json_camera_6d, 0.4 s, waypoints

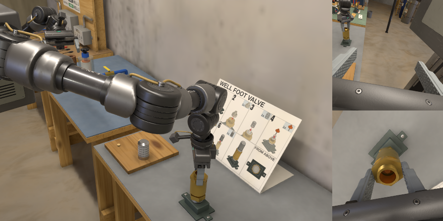R 105 209 1039, -2 88 48, 0 -48 88, 50. L -408 -238 1271, 34 64 -69, -93 12 -35, 110. Camera 1601, 2 -88 -48
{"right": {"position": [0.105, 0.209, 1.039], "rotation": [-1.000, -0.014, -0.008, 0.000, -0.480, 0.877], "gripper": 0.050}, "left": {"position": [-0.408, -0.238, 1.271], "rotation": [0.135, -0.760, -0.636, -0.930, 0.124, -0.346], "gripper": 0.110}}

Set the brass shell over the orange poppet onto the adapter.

{"right": {"position": [0.105, 0.209, 1.040], "rotation": [-1.000, -0.020, 0.004, 0.013, -0.479, 0.878], "gripper": 0.067}, "left": {"position": [-0.409, -0.239, 1.272], "rotation": [0.134, -0.761, -0.635, -0.930, 0.124, -0.346], "gripper": 0.110}}
